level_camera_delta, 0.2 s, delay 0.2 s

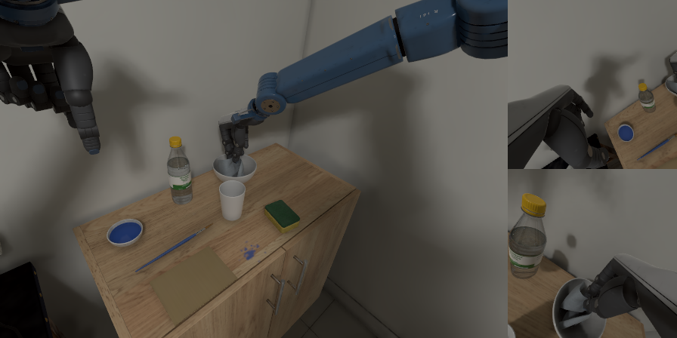R -40 464 728, 0 100 0, -67 -1 74, 0, tips 21 54 178, 31 73 179, 6 70 178, -17 69 173, -39 73 155. L -270 205 380, 0 100 0, 67 0 -74, 53, tips 22 -15 177, 21 -117 178, 9 -62 106, -14 -57 94, -30 -55 85. Camera 1362, 4 58 82, 100 -6 0

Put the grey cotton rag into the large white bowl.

R500500500500500500516t500491498i499512500m500516500r500516500l500517501 L500500500500500500499t500500500i500500500m500500501r500500500l500500500
